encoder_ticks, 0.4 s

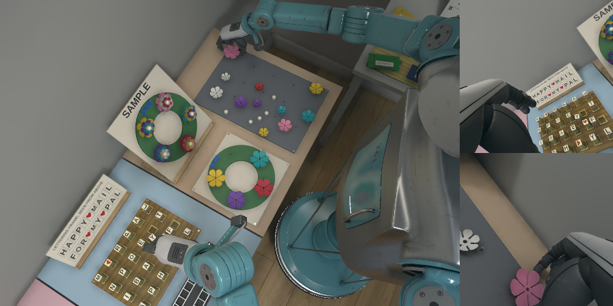R joints 34 41 -28 56 53 -40 -6, 555 -456 18, 0 0 -100, 100 -1 0, 37, tips 15 11 124, 15 81 125, 6 44 73. L joints 64 57 -51 124 52 -90 55, 473 250 303, 0 0 -100, -100 0 0, 96, tips 15 12 123, 21 -106 124, 4 -106 125. Torso joints 391. Base. Camera 344 286 1092, 11 -33 -94, -97 -25 -2
2434,2514,1732,2684,2647,1590,1982,37,15,11,124,15,81,125,6,44,73,2775,2691,1469,3456,2638,1030,2674,96,15,12,123,21,-106,124,4,-106,125,391,0,0,2048

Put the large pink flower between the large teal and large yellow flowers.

2409,2549,1740,2794,2612,1540,2060,32,15,14,124,15,78,125,6,44,70,2775,2692,1469,3456,2639,1030,2674,96,15,12,123,21,-106,124,4,-106,125,391,0,0,2048
